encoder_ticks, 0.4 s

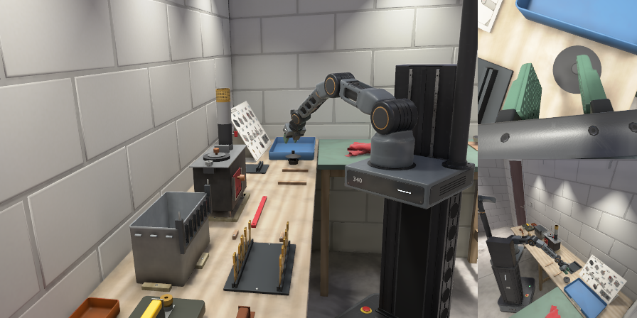R joints 106 68 57 -21 12 -155, -154 -698 138, -26 -64 -72, -93 37 0, 40. Torso joints 585. Base. Camera 1320 765 594, -59 -76 -26, -78 62 -4
3252,2817,2696,1810,2190,282,40,585,0,0,2048

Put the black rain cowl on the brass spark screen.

3252,2817,2697,1808,2190,284,40,585,-28,0,2053
